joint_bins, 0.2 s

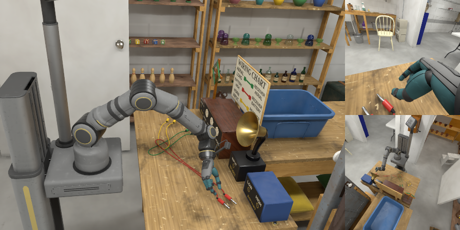R joints 21 44 22 92 110 -73 4, 519 -195 76, 44 -41 -80, -71 -70 -3, 13, tips 13 21 104, 13 57 105, 5 37 62. Torso joints 521. Base. Camera 167 -993 847, 18 86 -48, 98 -17 6

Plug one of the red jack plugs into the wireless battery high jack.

123 138 127 113 131 119 128 41 128 128 128 128 128 128 128 128 128 128 128 128 128
